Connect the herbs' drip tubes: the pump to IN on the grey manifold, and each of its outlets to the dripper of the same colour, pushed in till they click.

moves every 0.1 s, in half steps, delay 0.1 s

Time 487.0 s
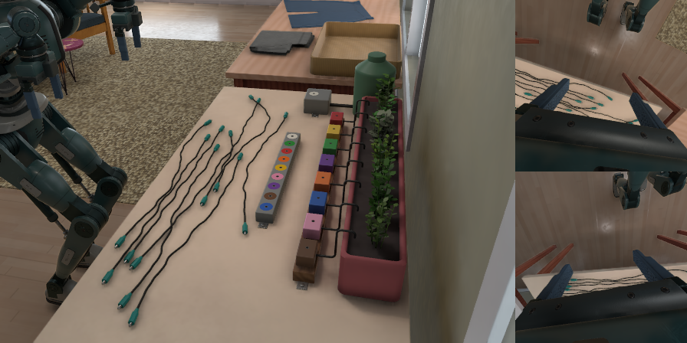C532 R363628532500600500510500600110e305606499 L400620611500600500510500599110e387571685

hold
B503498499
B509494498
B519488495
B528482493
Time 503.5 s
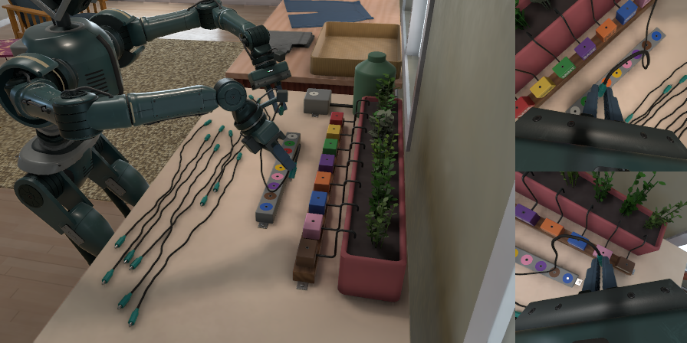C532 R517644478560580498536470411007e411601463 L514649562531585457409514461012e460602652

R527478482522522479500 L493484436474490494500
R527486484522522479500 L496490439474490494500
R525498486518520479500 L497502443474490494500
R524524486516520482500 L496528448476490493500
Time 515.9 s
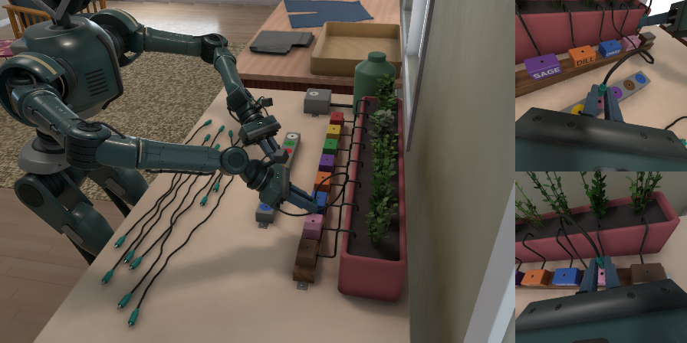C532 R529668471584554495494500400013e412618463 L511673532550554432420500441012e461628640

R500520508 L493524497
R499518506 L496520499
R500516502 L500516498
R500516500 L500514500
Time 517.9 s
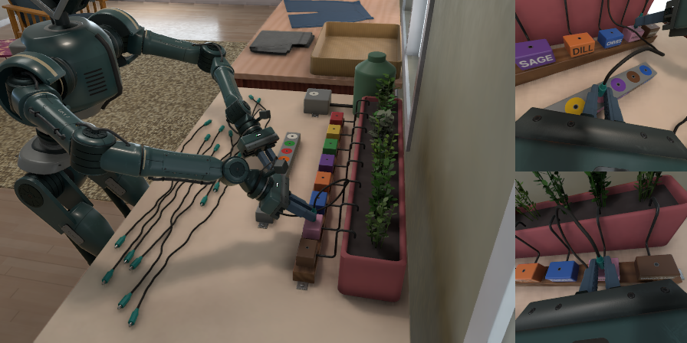C532 R529675473583555495494500400013e413622465 L510682532550553432419500441013e460635638

R496546499500500508500 L495546505508500508500e502502489
R498546500500500510500 L497546505
R500546502 L499546504510500508500
R500544502 L501544504
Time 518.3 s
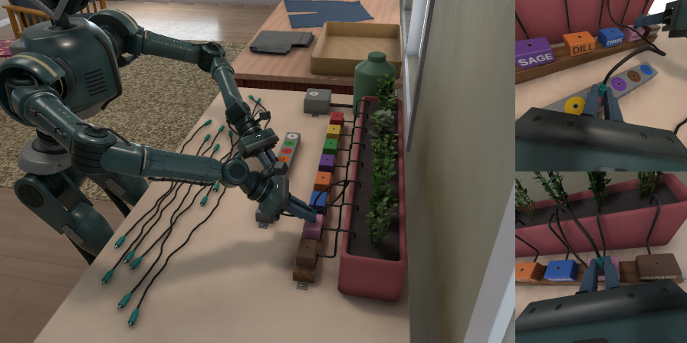C532 R529676473584555495494500400013e413622466 L510682532550553432419500441012e460635638

R500538500502500508500 L499538502508500506500
R500524500501500504500 L500524502505500505500
R502510500500500500500 L500510500500500502500
R502502500 L500502500500498500500
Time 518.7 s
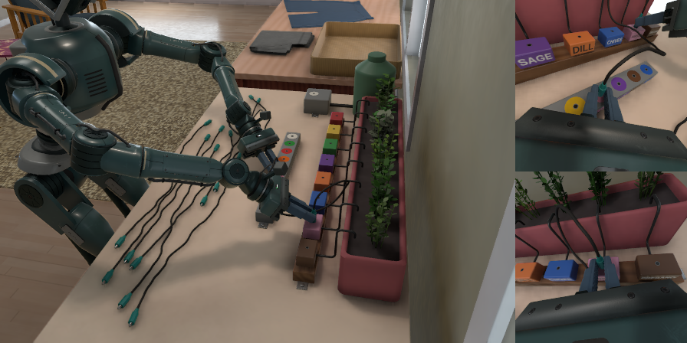C532 R529676473584554495494500400013e413623465 L510682532549554432419500441012e460634638

R502498500500500500500 L500498500
L500498500500500500500
hold
hold
R502498500500500498510 L500496500500500500510
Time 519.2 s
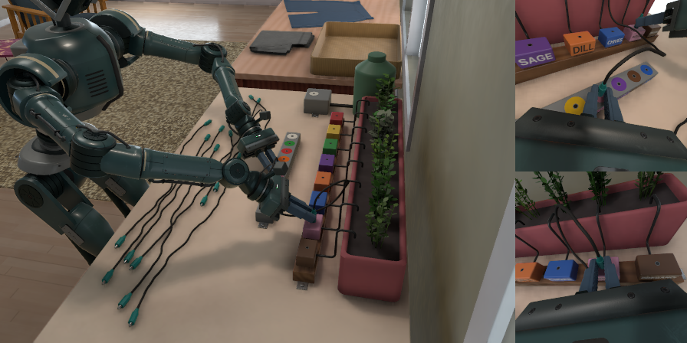C532 R529676473584554495494500400013e412623464 L510682532550553432419500441012e460635639

hold
hold
hold
R494496499 L495498505
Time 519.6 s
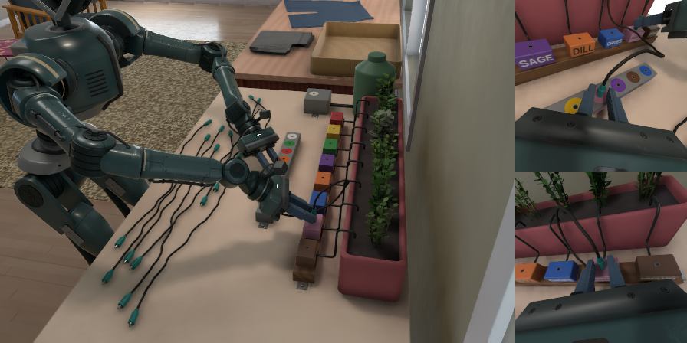C532 R529676473584554495494500400023e412623465 L510681531550553432419500441022e460635639

R482486500 L489488515
R467472501500500502500 L482474527
R453462503497498505500 L474460537504502501500
R446454504494492510500 L467452545511504504500e504442546
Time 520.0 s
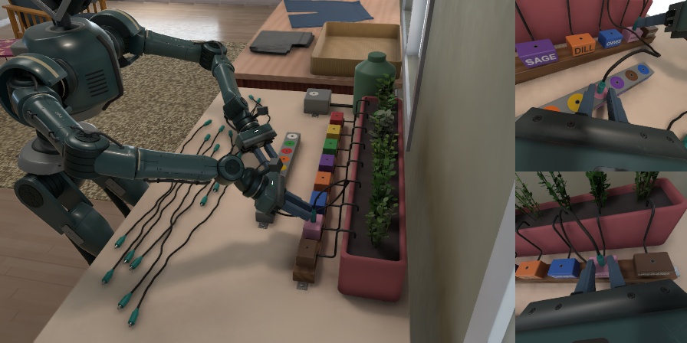C532 R525673473584554495494500400023e409621461 L508678535550553432419500441022e460634643

R439448504489486515500 L461446552520508506500
R437448504484484520500e461438474 L458442557527510508500e501450524
R436450507481482525500 L456442559531512509500
R435454503482478527500 L459452555533514511506
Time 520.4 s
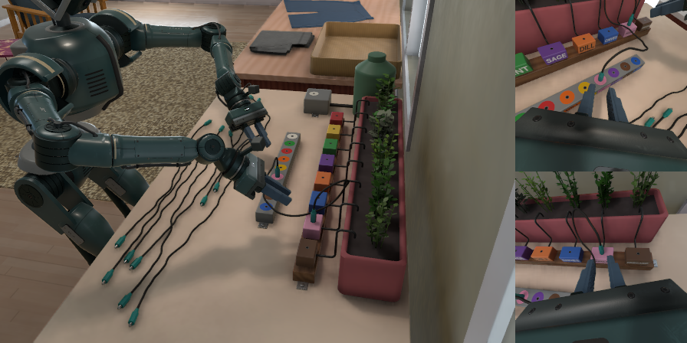C532 R513661474579561497503491400023e399611454 L500666546545564437417505445022e460621653

R436462496482478527500e481478490 L467468545533512511500e499394502
R437478484481478525505e466472487 L475488533535512510500
R440496471481478525500 L485506522535512508500
R443508460481478525500 L485520516533514511500
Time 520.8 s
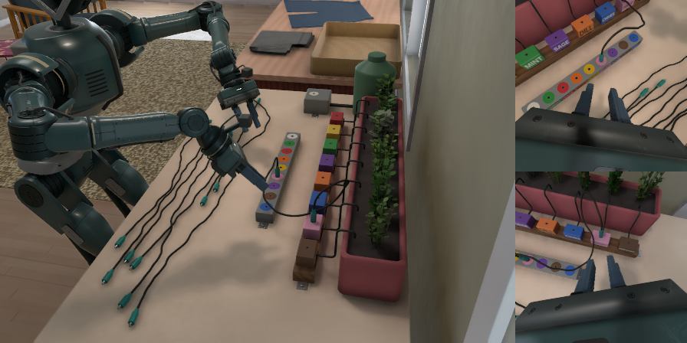C532 R499653473566575498521479404026e392603451 L492659556535580452411511455028e459604656

R445516457481478525500 L489520513533512511500
R444518453481480525500 L489522513533512509500
R442518454481480525500 L489520515533512509500
R444518453481480525500 L489518515533512509500
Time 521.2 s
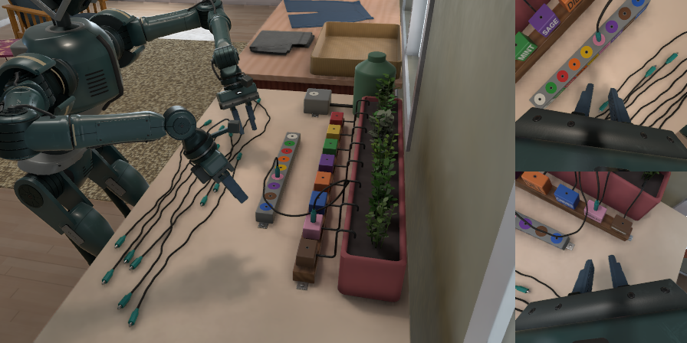C532 R487655464552585496540471413028e385602448 L489663559525592471407514467028e461601648

R444518451481480525500 L489518515533512509500
R444518451481480525500 L489520515533512509500
R444516451481480525500 L489518515533512509500
R444516451481480525500 L489518515533512509500
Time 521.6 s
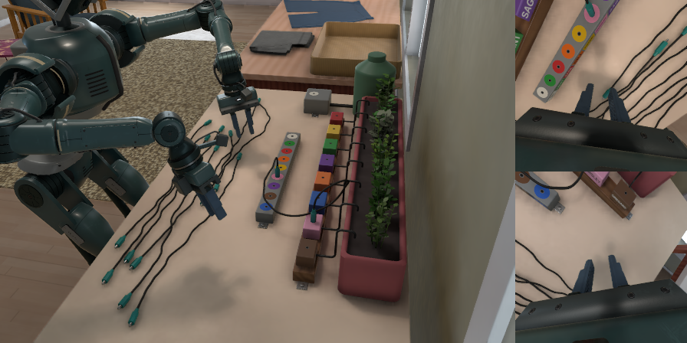C532 R474659453537592490558469425028e380602447 L487667562516598493403515479028e462600639

R444516451481480525500 L489518515533512509500
R446516451481480525500 L491518514533512509500
R446514451479480525500e479494497 L491516514535512508500
R443514449481480523500 L491516514533512509500
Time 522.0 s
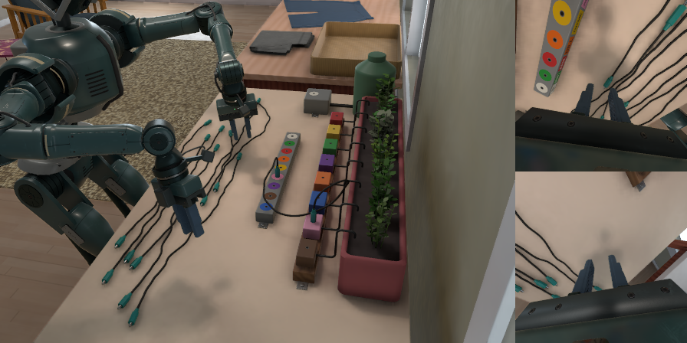C532 R462662442521596481574471440028e376603445 L485671565510598516401512492028e462600628

R446514451481480523500 L491514514533512509500
R443516449481480525500 L491514516533512509500
R445514449481480525500 L491514514533512509500
R448516451481480525500 L493510512528510508500
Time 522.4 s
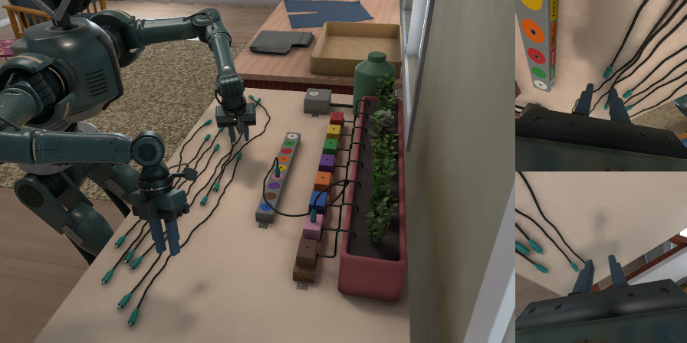C532 R450666431508595469587478456028e371604444 L483674569506592539400505503028e461602617

R448524454479480525500 L494508508520508506500
R451534456481480523500 L497506505511504504500
R456544459481480523500 L499502502506502501500
R465544465484484520500
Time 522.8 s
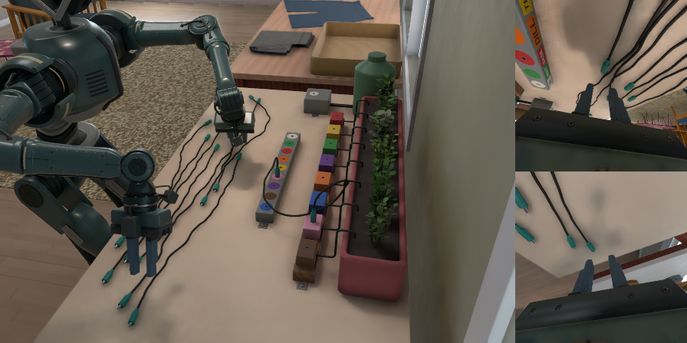C532 R438671421497590456596490473028e366606444 L482676571505584553400500510028e459605610

R474534475487488515500
R484522483492492510500
R492510494
hold
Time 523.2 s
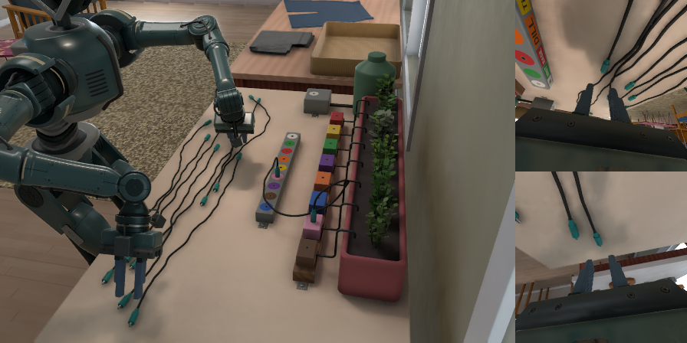C532 R432678415491584447599500483028e365608443 L481676571505584554401500510028e459605609

hold
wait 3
L500502502
hold
hold
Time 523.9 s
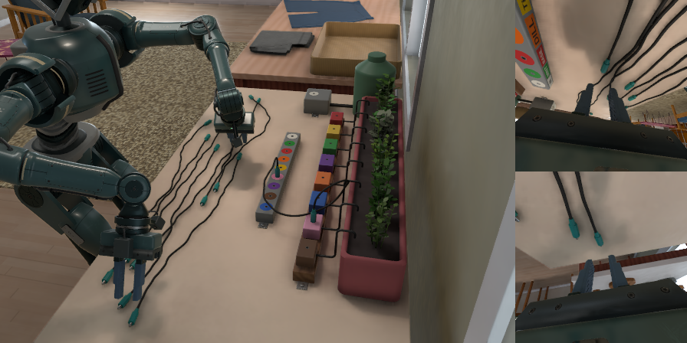C532 R432679415491584446599500484028e365608443 L481676571505584554401500510028e459605610

hold
R501514498500498500500 L500518500500504500492
R501530496498494500500 L500538502500508500500
R501544494498492500500e506518499 L500550502500508500500
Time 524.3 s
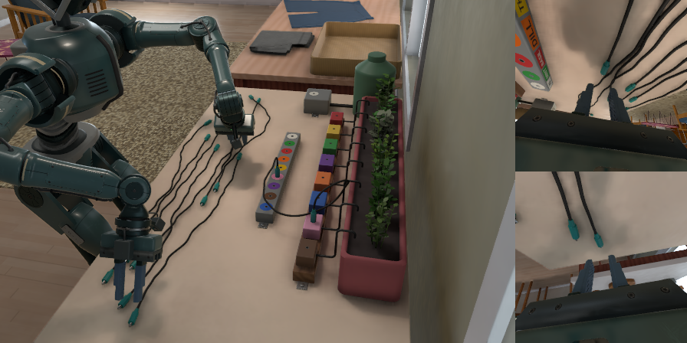C532 R432681415492584446599500485028e366609443 L481679571506584554401500512024e459606609

R501548494500494500500e501522498 L500550500500508498500
R501544496500496500500 L504538499
R501536498 L508524498
R500528500 L510516498
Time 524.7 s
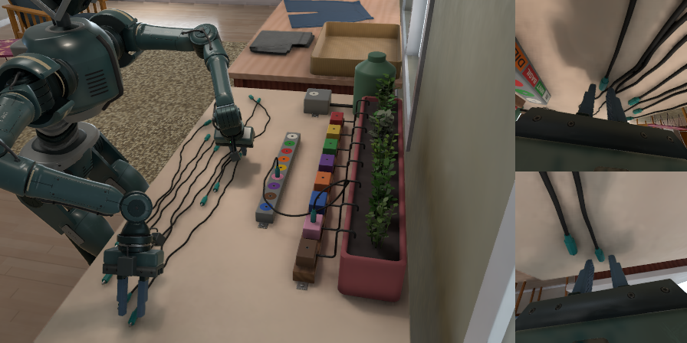C532 R432690414494584445599500489028e367612443 L482688571509584554401500516020e459611608

R500522500 L508514498
L504512501
R500512500 L502512500
L500508498
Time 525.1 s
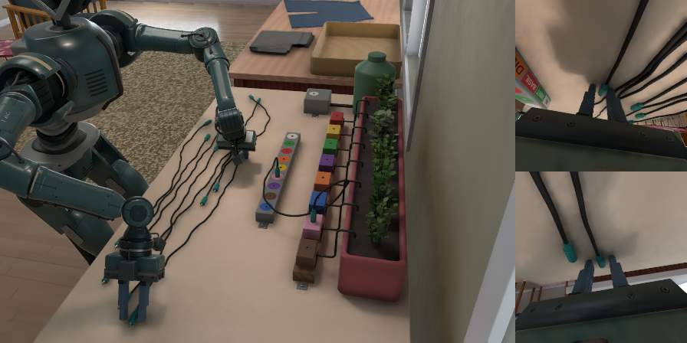C532 R432693414493583445599500489028e369613444 L483691571509584553401500516020e459614607

L500506498
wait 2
R500506502 L500504500
R501502504502500500472 L500502500500500502480
R503500503 L500500500
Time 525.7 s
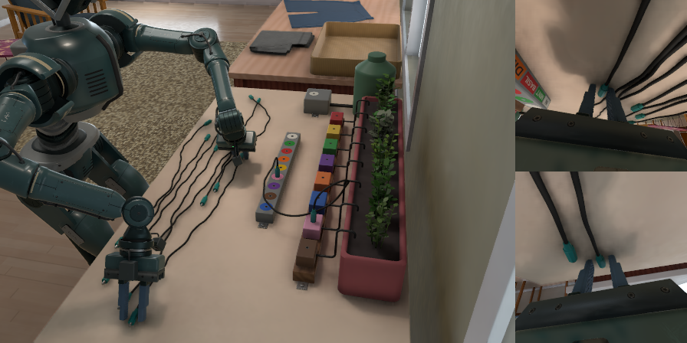C532 R432693414493583445599500489028e369613444 L483691571509584554401501516020e459614607

hold
hold
hold
hold
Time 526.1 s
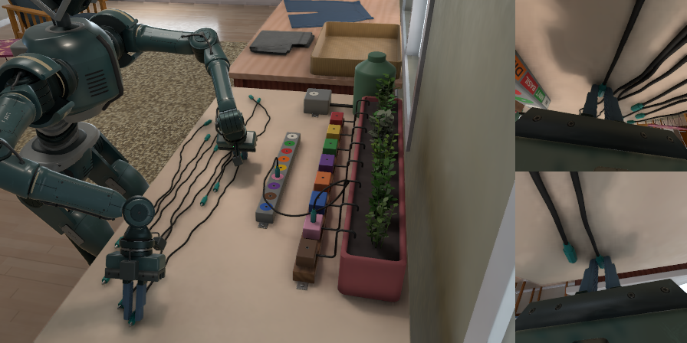C532 R432693414493583445599500489013e369613444 L483691571509584554401500516012e459614607

R500498502 L500498500
R499486506501500498500 L499488496498498499500
R501472512505502497500 L500472490495496497500
R508456527509504494500 L505456487490494494500
R518446541512508491500 L511448487486492493500e504458516
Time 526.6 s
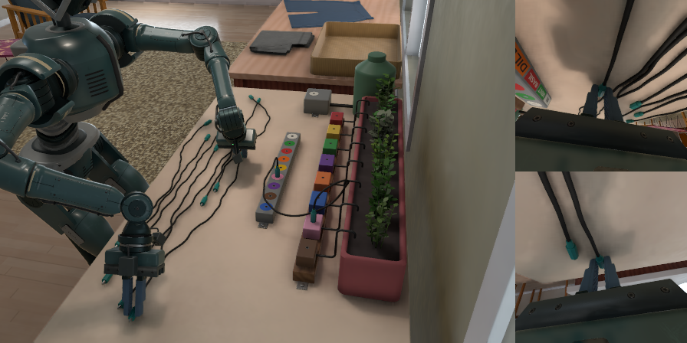C532 R432689416495585447599499488013e367612443 L483688570509585553401501515012e459612608

R528442559516510488500 L521446491481488490500
R537444572522512487500 L532446497476484487500
R543444580523512484500 L537446500475482487500
R546444582523514484500 L539446501475482487500
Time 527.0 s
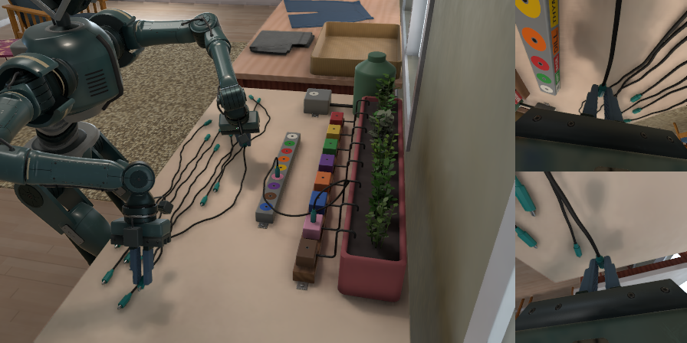C532 R438677428499591458598492481013e366610443 L488677568512590541401510505012e460603614

R546446582523514484500 L539448501474482485500
R548446581525514484500e528478506 L541448501474482485500
R548452581525514484500e526476506 L542452505474482485500
R550458583523514482500 L545456508474482485500
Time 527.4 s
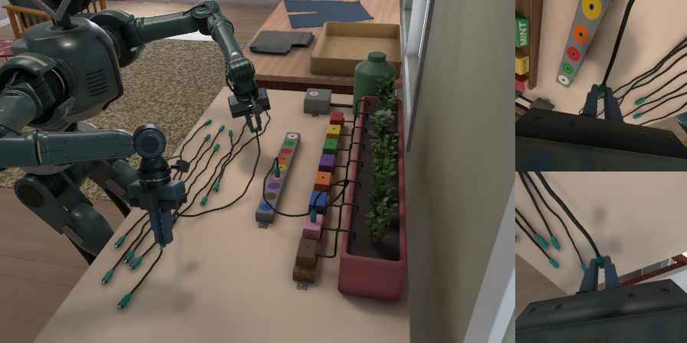C532 R449665446507596474594485468012e372606444 L496665568517595525403520489012e461597624

R554470584523512482500 L550466511474482485500
R557480587525512482500 L553474515472482486500
R557488585527514484500 L553476516472482486500
R559488585527514482500 L554476520474480484500
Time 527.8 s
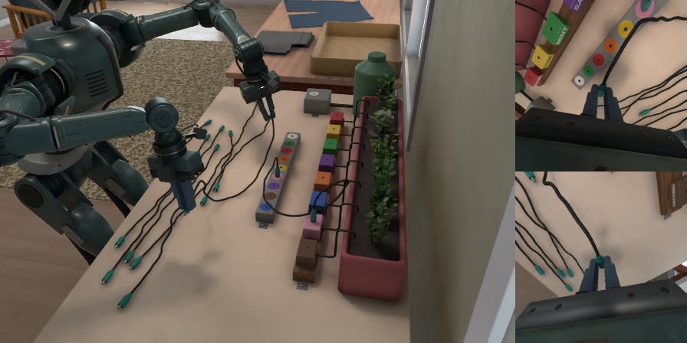C532 R460658464518598490587480456012e379603446 L507657571524597508408526471012e461594634

R559488585525514482500e536494512 L556478520474480484500
R559488585525514482500e536492514 L555478518472482484500
R559486585525516482500 L554476520472482486500
R559486585525516482500 L554476520472480486500
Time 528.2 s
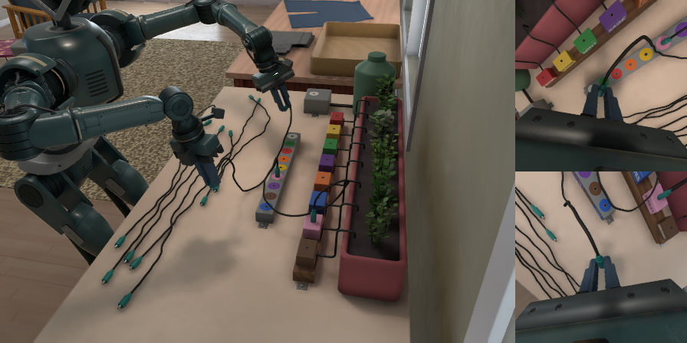C532 R473656483530595507579479443012e388602449 L519652575536593493417528452012e460595643

R559486587525514482500 L556476520472480484500
R559488585525514482500 L556476520474482484500
R561486585524514480500 L556476522474482485500
R561486585524514480500 L556476522472480486500
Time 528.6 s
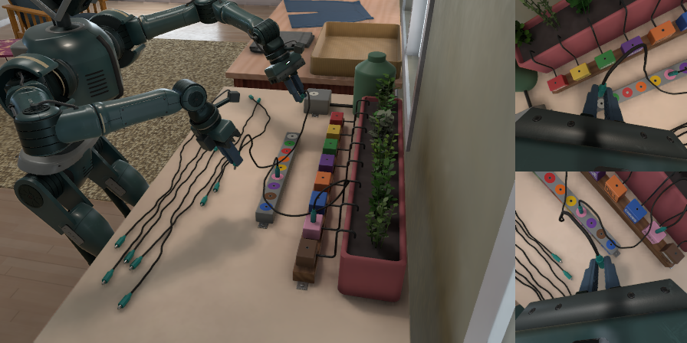C532 R486653502544588520569481430012e397603453 L531646579548586480428525435012e459597650

R560484583525514482500e544500529 L556474522472480484500
R558486581525514482500 L554476522474482484500
R555494578525514482500 L552486519474482485500
R552508572523514482500 L547500518476482487500e500512508
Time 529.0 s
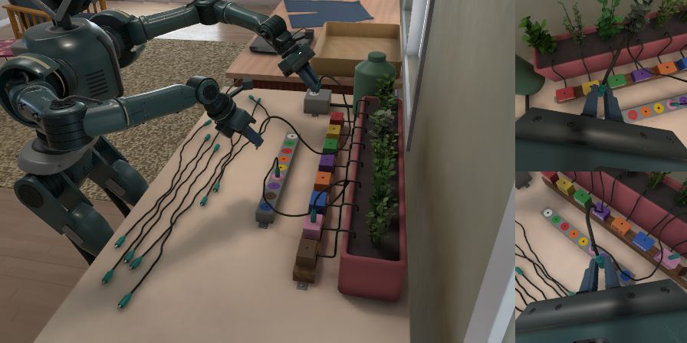C532 R499649521558576530559487420012e407604460 L544641584560574471441517421012e459599655

R545532563521512485500 L542526515478484487500
R539554553519510485500 L534552513481486488500
R533570544515510486500 L529570510481488490500
R530576540514510489500 L526574506483488490500
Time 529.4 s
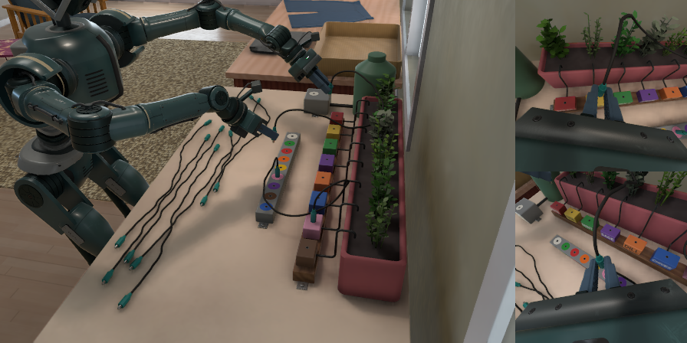C532 R509655535568564535550494414012e415611467 L553646588570563468453508412012e459605656

R522570532512508491500 L520570506486490491500
R516562523510506491500 L513562503490494494500
R509542510 L507542503495498497500
R503528503 L502526501498498499500
